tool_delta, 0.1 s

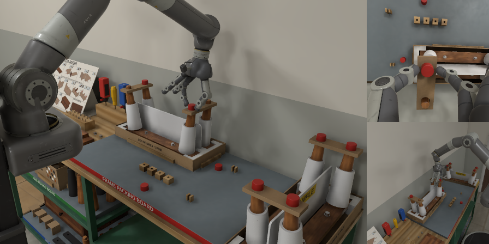R 34 452 1261, -17 98 -8, -73 -7 68, 36, tips 0 -31 176, 30 124 157, 0 28 178, -30 122 159. Base. Camera 1515, 0 39 92, 100 0 0

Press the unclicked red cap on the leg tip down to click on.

R500500501500500500501t500500500i500499500m500500500r500503497 B500500500
